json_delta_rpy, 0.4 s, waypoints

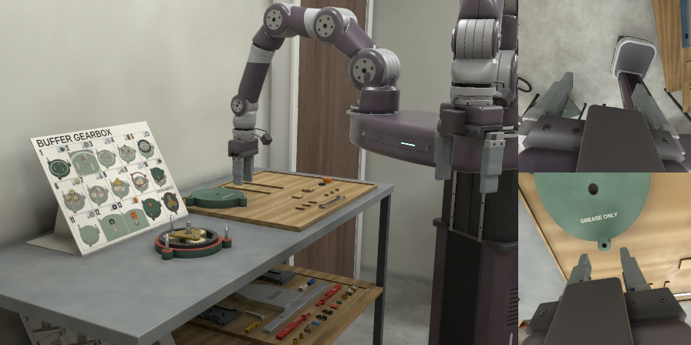R 257 -556 93, 1 -1 -100, -81 -58 0, 47. L 248 339 274, 0 0 -100, 0 -100 0, 94. Base. Camera 973 1089 483, -42 -89 -20, -91 42 1

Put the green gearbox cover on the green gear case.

{"right": {"position": {"x": 0.2, "y": 0.3, "z": -67.2}, "rotation": {"roll": -0.5, "pitch": -0.1, "yaw": 0.0}}, "left": {"position": {"x": 0.0, "y": 0.1, "z": -0.1}, "rotation": {"roll": 0.0, "pitch": -0.1, "yaw": 0.0}}}
